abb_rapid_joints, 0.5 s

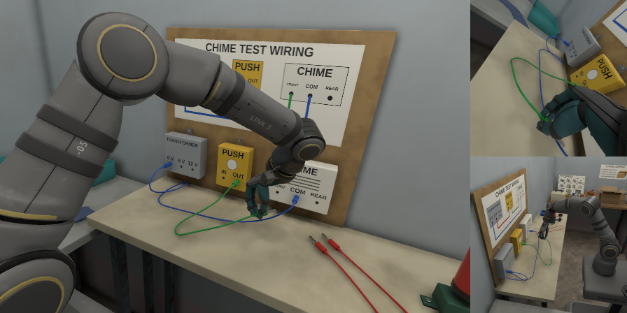R joints 5 27 -34 93 47 74 -111, 456 -148 941, -8 -10 -99, 53 84 -13, 8, tips 13 30 104, 18 49 104, 3 51 105. Torso joints 503. Base. Camera -18 -270 1243, 88 35 -33, 40 -91 9
MoveAbsJ [5.2,27.3,-33.6,93.0,46.7,73.7,-111.3], vmax, fine, tool0;
g_MoveTo 8.2;
Set_thumb [12.9,29.6,103.8];
Set_index [17.5,49.3,104.4];
Set_middle [3.1,51.5,105.0];
Set_torso [502.8];
Set_base [0.0,0.0,0.0];

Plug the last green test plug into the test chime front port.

MoveAbsJ [10.1,38.5,-28.5,73.6,41.1,87.9,-124.8], vmax, fine, tool0;
g_MoveTo 0.0;
Set_thumb [12.9,36.9,101.2];
Set_index [17.6,42.3,102.5];
Set_middle [4.1,47.4,103.9];
